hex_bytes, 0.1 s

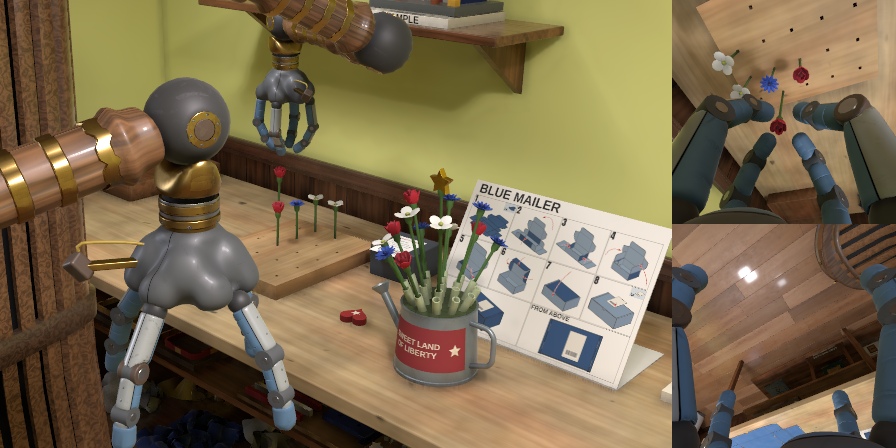R -137 488 857, 0 100 0, 49 0 87, 195, tips 0 -110 179, 109 0 179, 0 109 179, -109 0 179. L -105 546 2061, 0 100 7, -28 7 -96, 35, tips 0 27 179, 28 0 178, 0 -27 179, -27 0 179. Camera 816, 1 34 94, 100 -2 0

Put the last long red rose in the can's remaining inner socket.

80080080080080080000080080080080080080080080080080080080078B75D8727C080D800D30800800800800800800800800800800800800
